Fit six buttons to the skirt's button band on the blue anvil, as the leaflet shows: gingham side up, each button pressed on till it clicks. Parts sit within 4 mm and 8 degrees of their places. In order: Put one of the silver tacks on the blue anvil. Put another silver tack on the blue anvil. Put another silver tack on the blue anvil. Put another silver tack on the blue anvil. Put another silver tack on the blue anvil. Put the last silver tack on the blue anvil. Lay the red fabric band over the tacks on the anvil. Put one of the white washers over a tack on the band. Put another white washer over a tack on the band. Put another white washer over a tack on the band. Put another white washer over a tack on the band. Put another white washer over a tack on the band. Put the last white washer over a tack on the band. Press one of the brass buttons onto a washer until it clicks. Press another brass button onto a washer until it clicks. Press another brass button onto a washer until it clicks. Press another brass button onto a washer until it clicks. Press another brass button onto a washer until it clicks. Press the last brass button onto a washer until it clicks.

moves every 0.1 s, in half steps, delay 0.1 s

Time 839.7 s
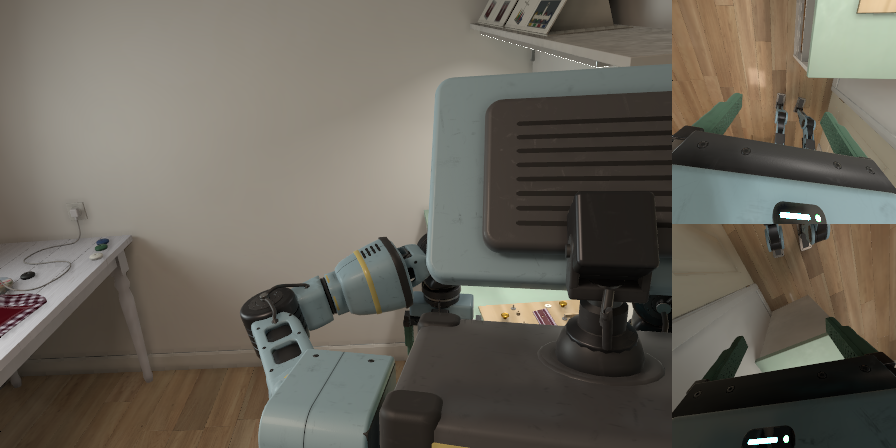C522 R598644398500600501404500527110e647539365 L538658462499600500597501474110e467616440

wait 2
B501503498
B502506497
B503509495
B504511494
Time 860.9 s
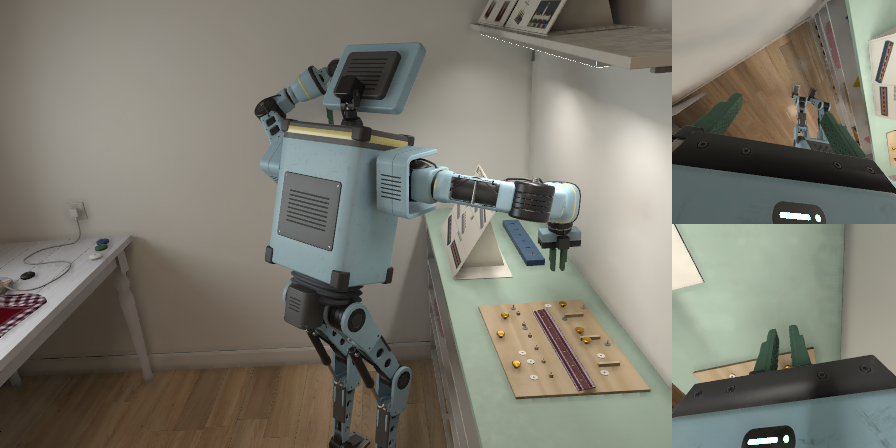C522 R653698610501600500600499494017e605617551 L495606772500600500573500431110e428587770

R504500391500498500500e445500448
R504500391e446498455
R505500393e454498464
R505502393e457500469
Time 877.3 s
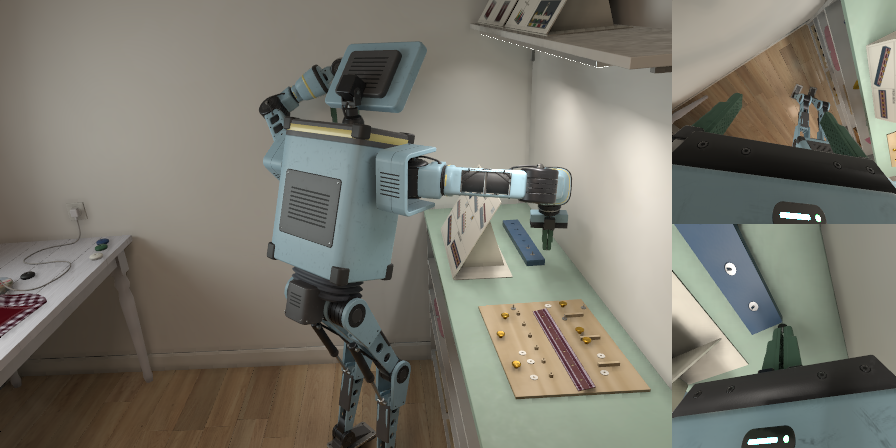C522 R657699665500600500598500479003e629620601 L492606778500600500575500434110e422586773

B504504547
R500500497502500499500 B503503537
B502502525
B501501512
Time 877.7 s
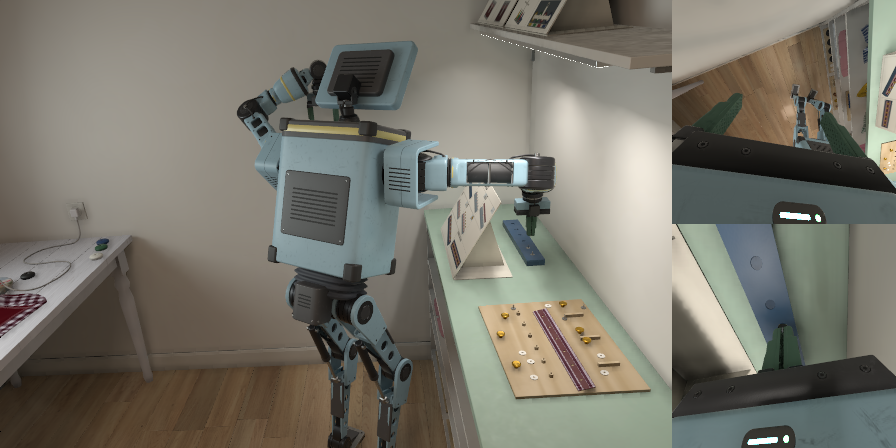C522 R654699689500600500600500492003e634620619 L475606780500600500583500444110e407586766

R500500500
hold
hold
hold
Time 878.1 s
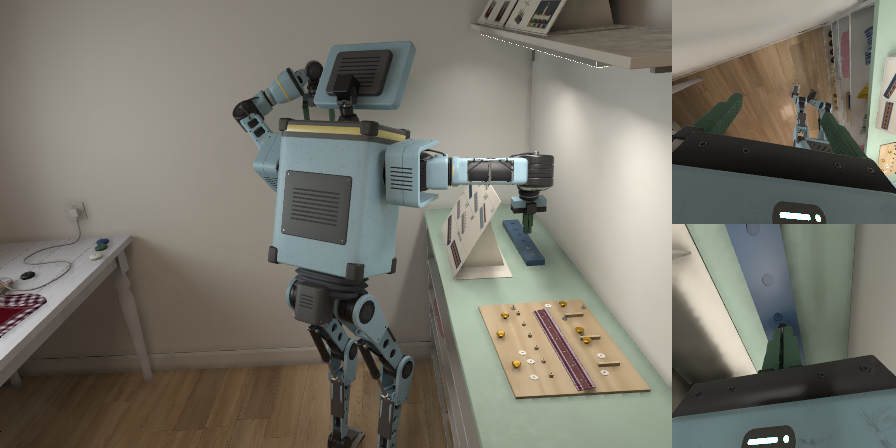C522 R653699691500600501600500493003e634620620 L474606779500600500584500445110e407586766

hold
R493516504
R490532507
R492534506
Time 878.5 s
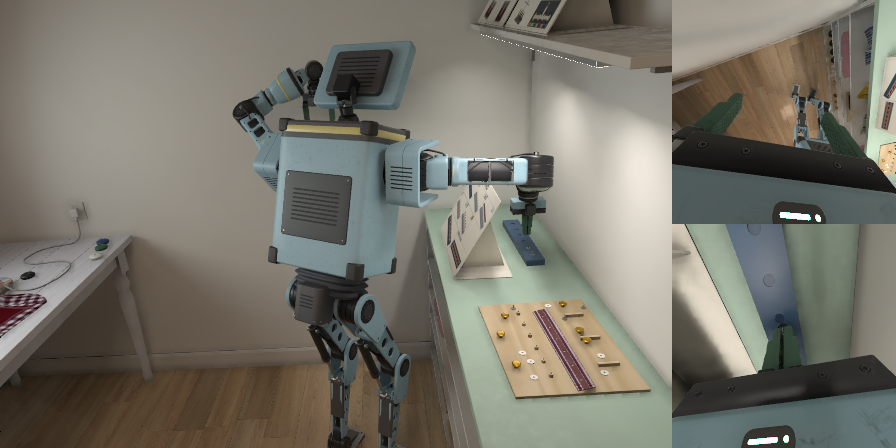C522 R652703692500600500600500493003e634621621 L473606779500600500584500445110e407586766

R496524505
R498514501
hold
hold
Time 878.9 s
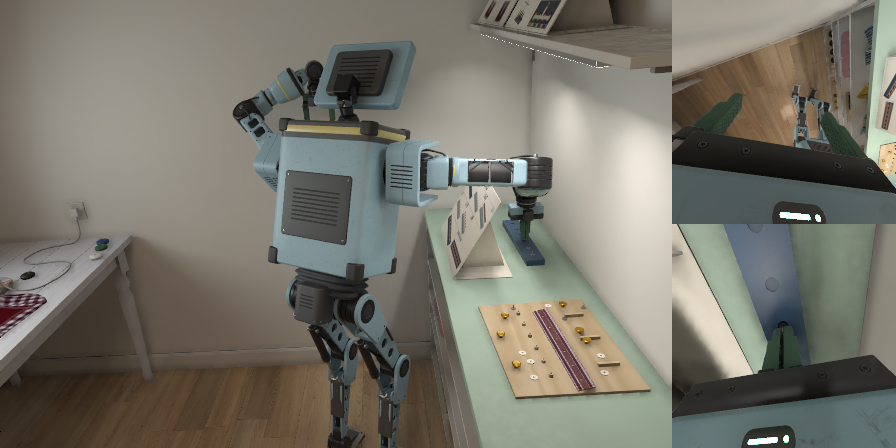C522 R652706692500600501600500493003e634622622 L473606779500600500584500445110e407586766

R500500500
R500502500
R500506500
R500508500
R500508500
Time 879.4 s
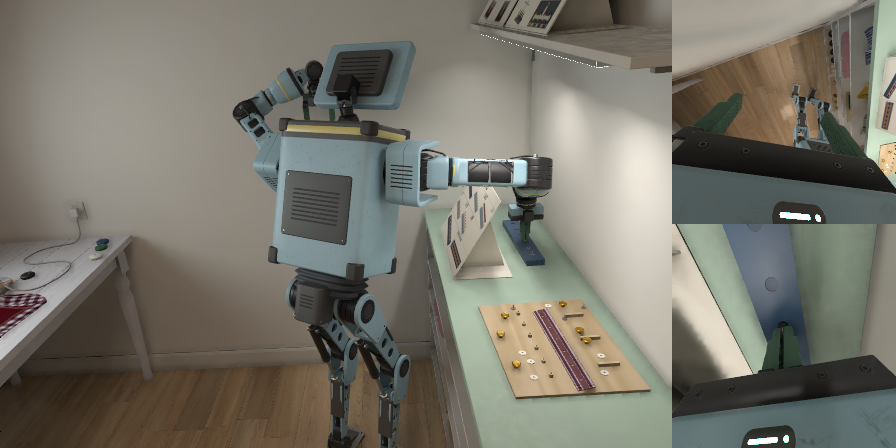C522 R652707692500600500600500493003e634623623 L473606779500600500584500445110e407586766

R500508500
hold
hold
hold
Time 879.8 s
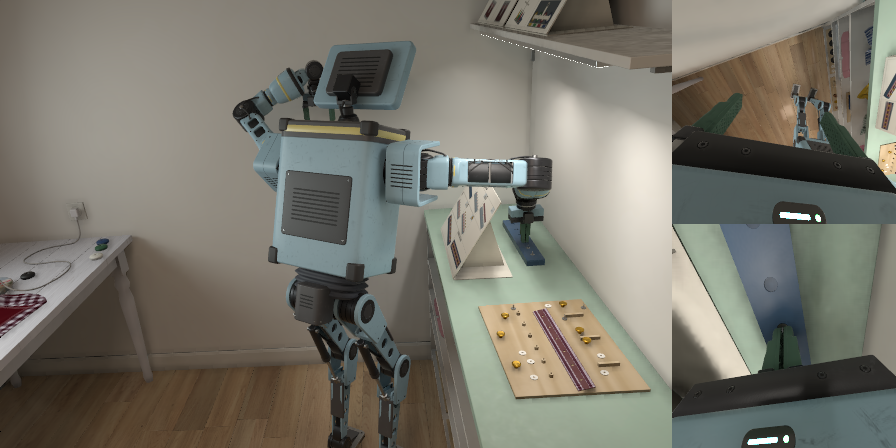C522 R652708692500600500600500493003e634623623 L473606779500600500584500445110e407586766

R500500500500500500514
hold
hold
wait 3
R500482500
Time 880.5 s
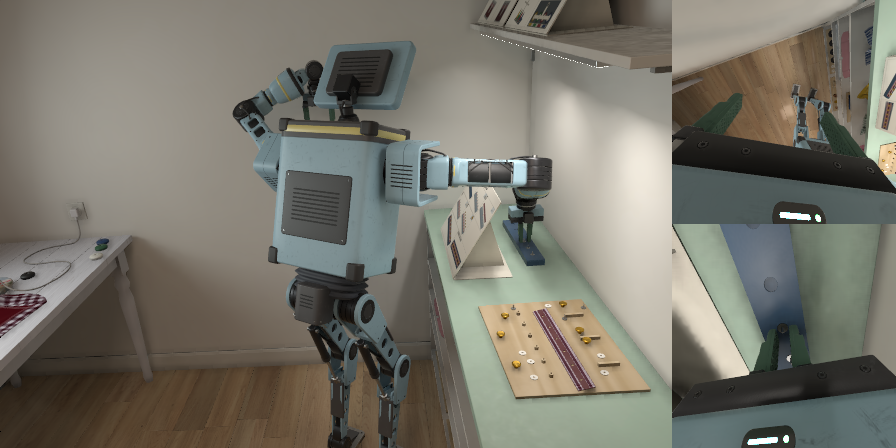C522 R652708692500600500600500493017e634623623 L473606779500600500584500445110e407586766

R501464502
R504456502500492500500
R508460502500484500500
R512476504500480500500
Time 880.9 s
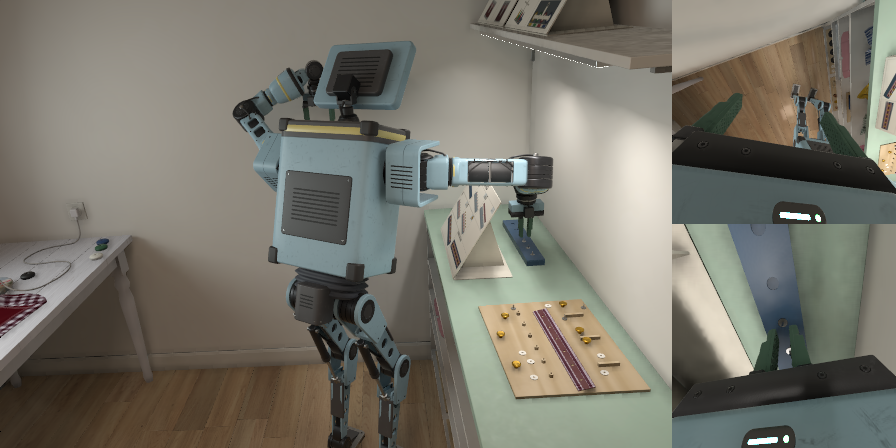C522 R652701693500600501600500497017e634621621 L473606779500600500584500445110e407586766

R515494504498478501500
R512504504498480501500
R509504503500486500500
hold
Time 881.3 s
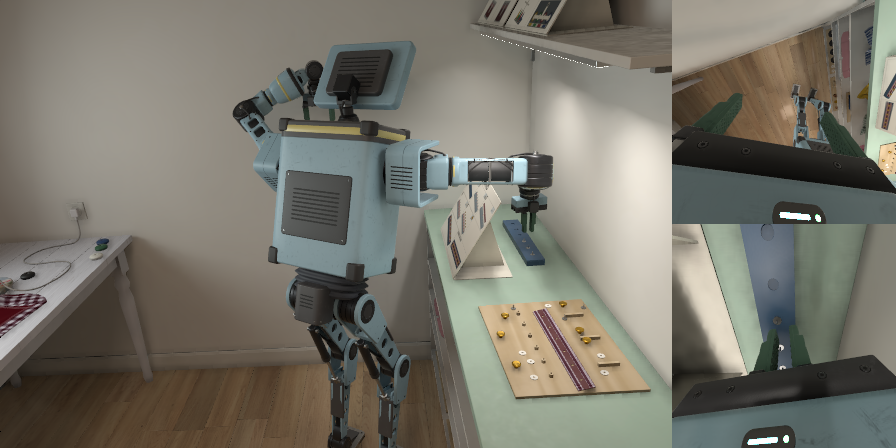C522 R655699693500600500599500513017e634621623 L474606780499600500584500445110e407586766

R500500500500498500500
hold
hold
B500500499
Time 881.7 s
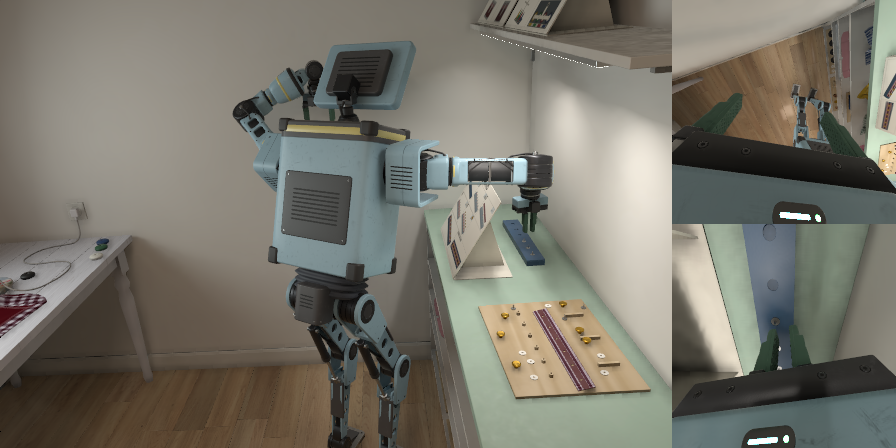C522 R655699693500600500599500514017e634621623 L473606779500600500584500445110e407586766

B499499493
B498498483
B497498470
R502500499 B496497458
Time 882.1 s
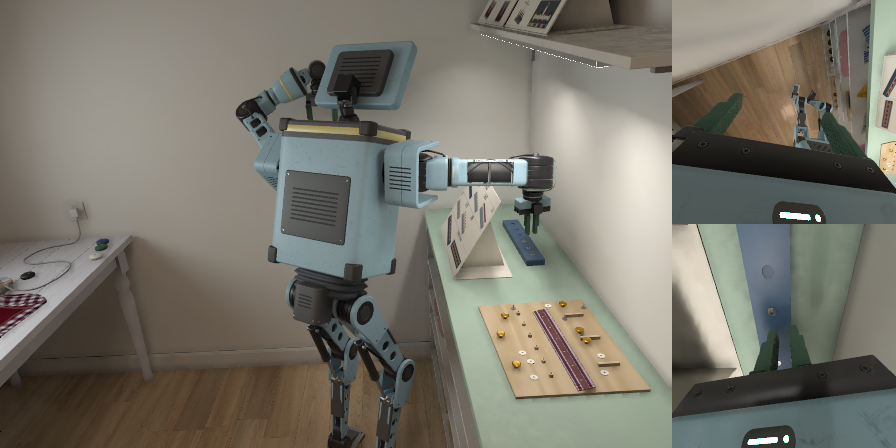C522 R657699684500600500600500509017e632621615 L480606779500600500581500441110e413586769

B495496448
B494495439
B493494432
B493494428
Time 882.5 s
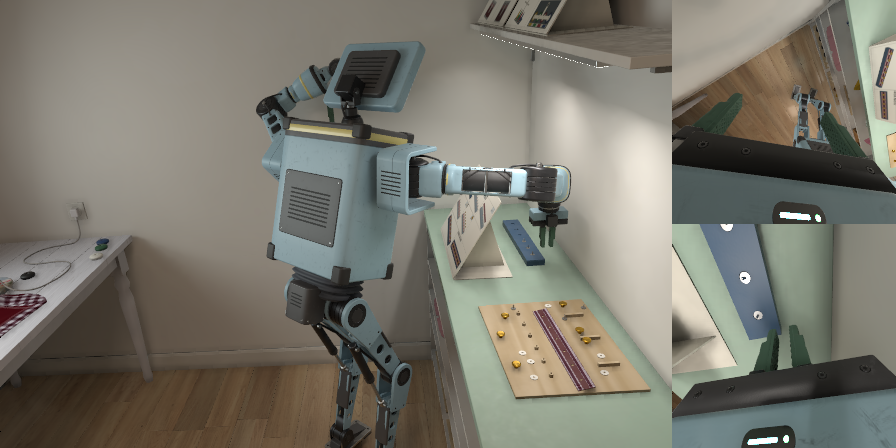C522 R660699651500600500600500491017e623621587 L503606776499600500569500428110e435586778

B493494425
B493494425
B492494426
B493494430
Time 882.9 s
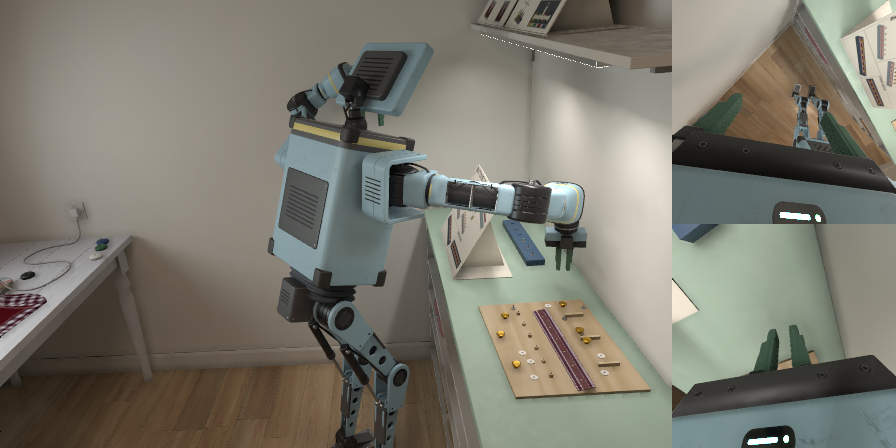C522 R656699608500600500595500469017e605621554 L531606766499600500551500414110e465586783

B494495435
B494496443
B495496452
B496497463
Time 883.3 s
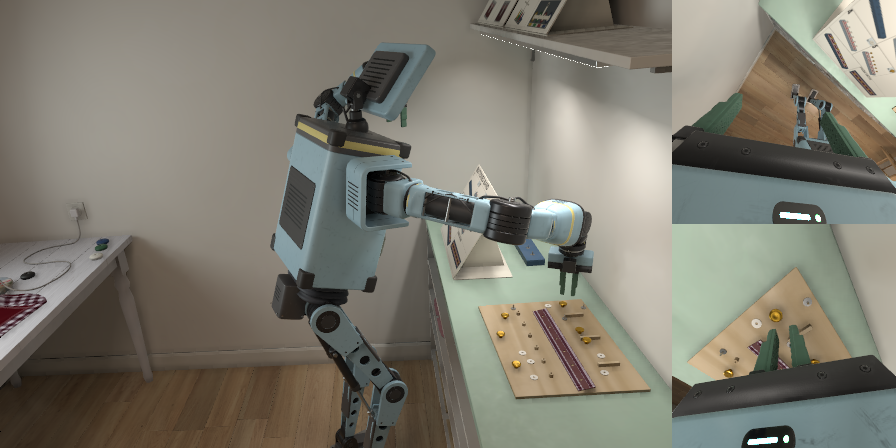C522 R645699577500600500588500452017e586621533 L551606754499600500534500406110e489586783

B498498475
B499499488
hold
hold
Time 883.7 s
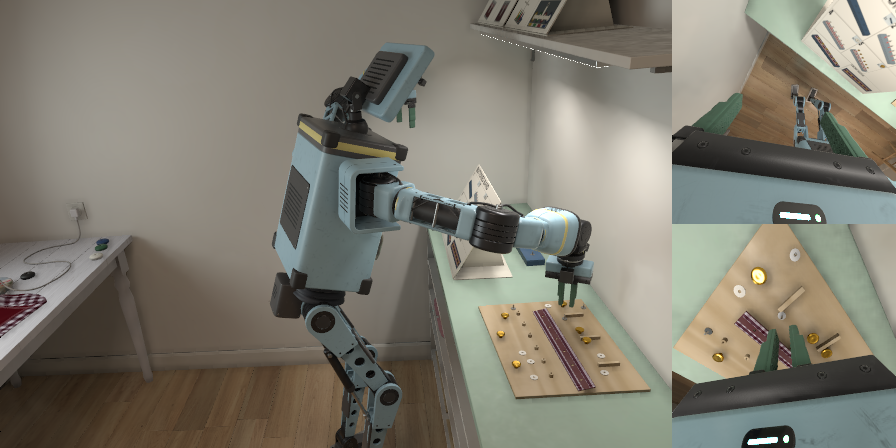C522 R641699569500600500585500448017e580621527 L556606750500600500530501405110e495586782

hold
hold
R500504500
R500516500
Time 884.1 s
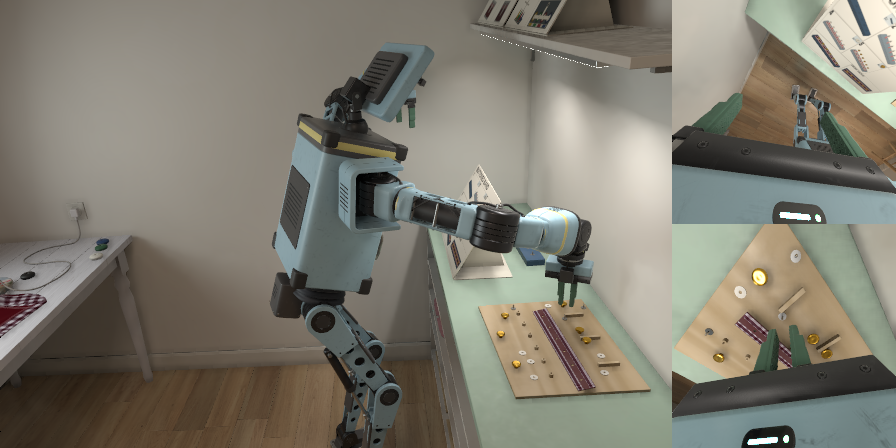C522 R641700569500600500586500448017e580621528 L555606751500600500530500405110e495586782

R497532501
R497540501
R498540499
R499534497
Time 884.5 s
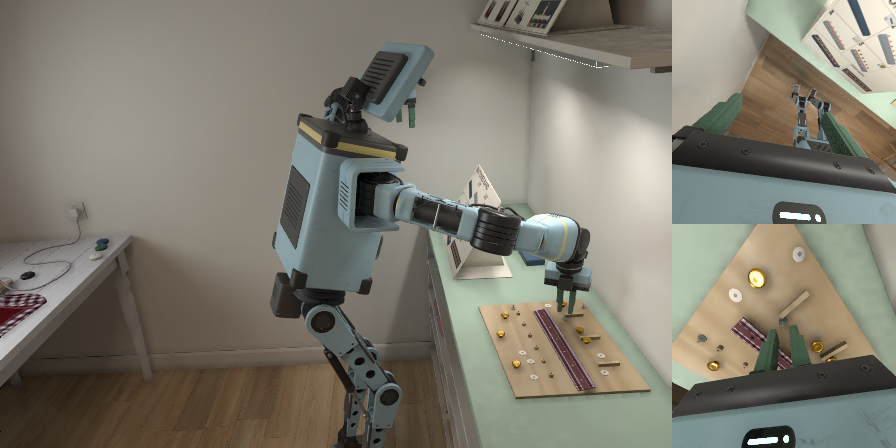C522 R641708569500600500586500448017e581624529 L555606751500600500530500405110e495586782

R500524500
R500512500
R500504500501500498500
hold
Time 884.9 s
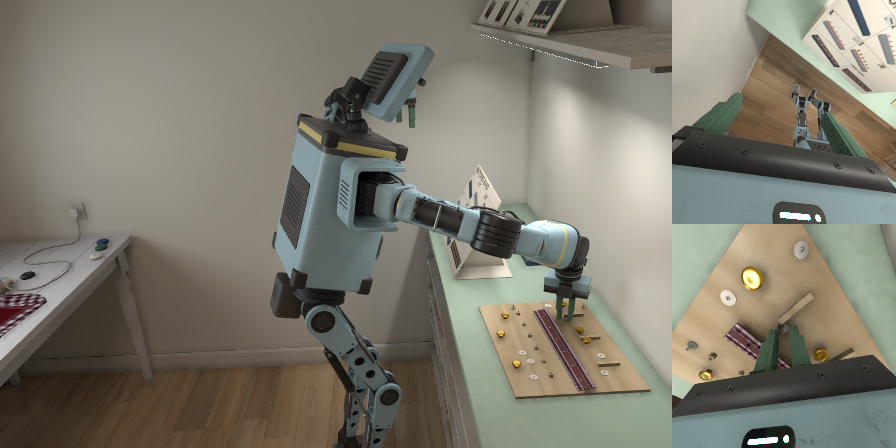C522 R641711569500600500586500448017e581625530 L555606751500600500530500405110e495586782

R500500500500500500484
hold
hold
hold
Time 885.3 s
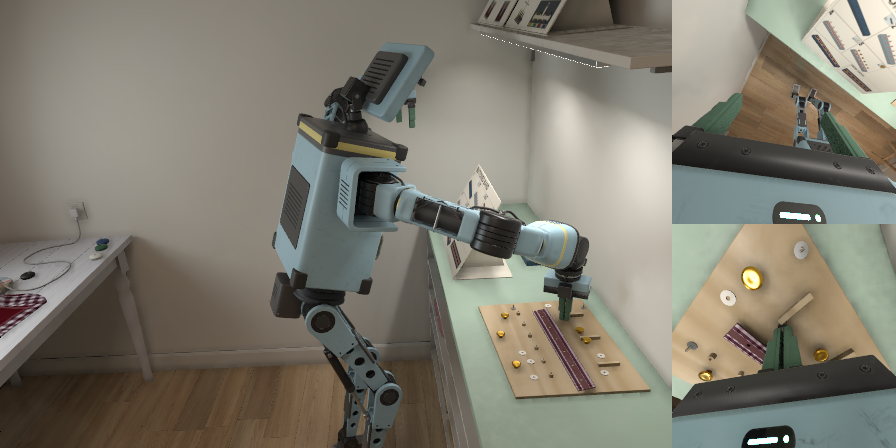C522 R641711569500600500586500448002e581625530 L555606751500600500530500405110e495586782

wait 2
R500482500
R501464503
R506446508500506500500
R512442516500512500500
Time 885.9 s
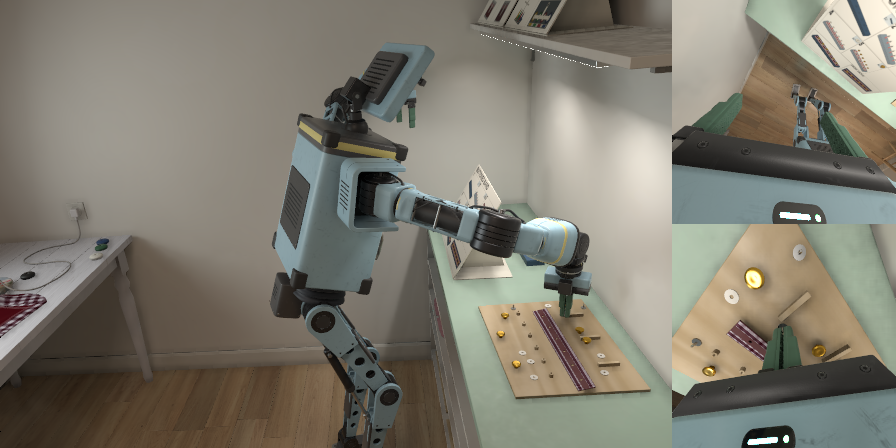C522 R641706569500600500585500448002e581623529 L555606751500600500530500405110e495586782

R521460527500520500500
R524488537499526502500
R524502532500522500500
R516504522500516500500
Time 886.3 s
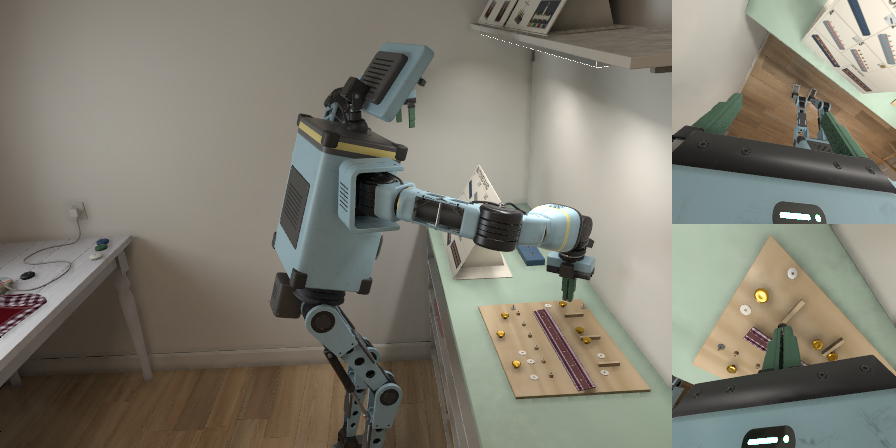C522 R646699577500600500575500434002e585622534 L555606751500600500530500405110e495586782

R507502511
hold
hold
hold
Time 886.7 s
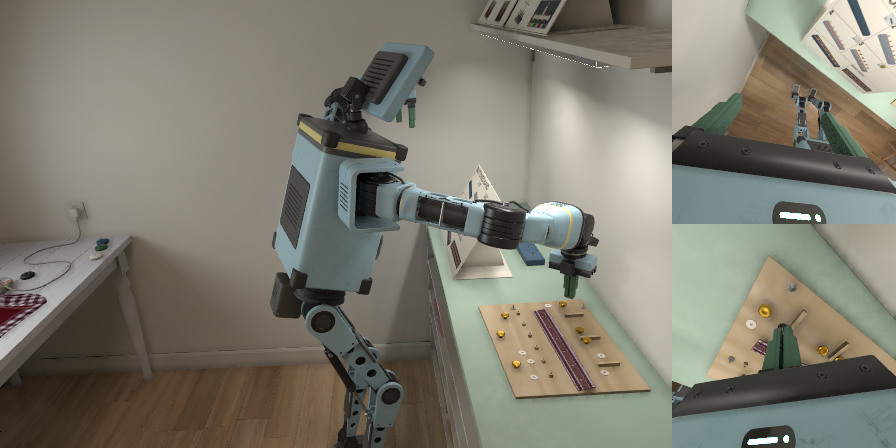C522 R647699578500600500573500431002e586623535 L555606751500600500530500405110e495586782

B500500503
B501501512
B503503524
B504504536
B505505547
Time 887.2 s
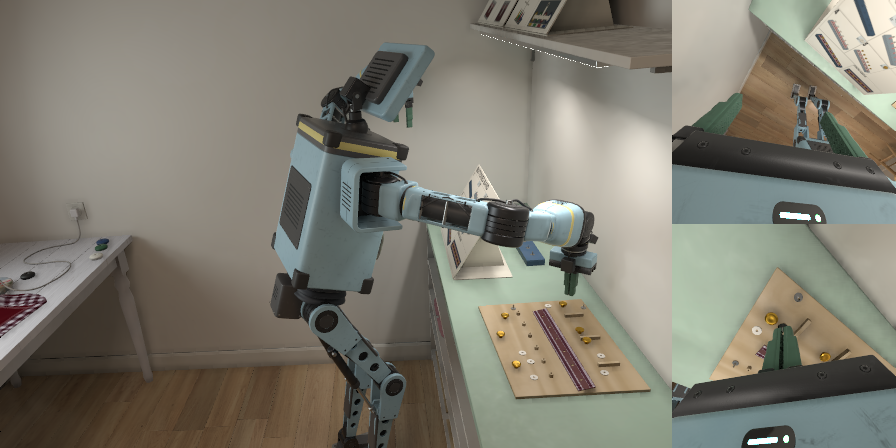C522 R650699587500600501576500435002e593623543 L550606754500600500535501406110e486586783

B506506556
B506506564
B507507570
B507508574
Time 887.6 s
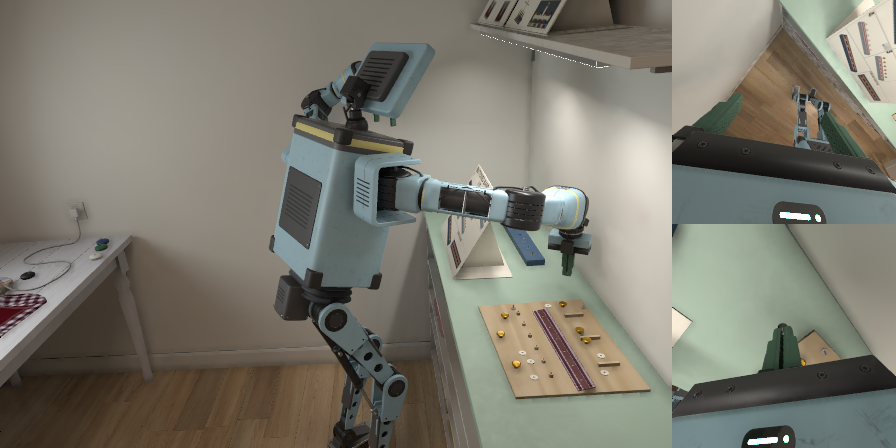C522 R660699625500600501588501452002e612623568 L527606768500600500553500416110e461586784

B507508575
B508508575
B508507571
B507507567
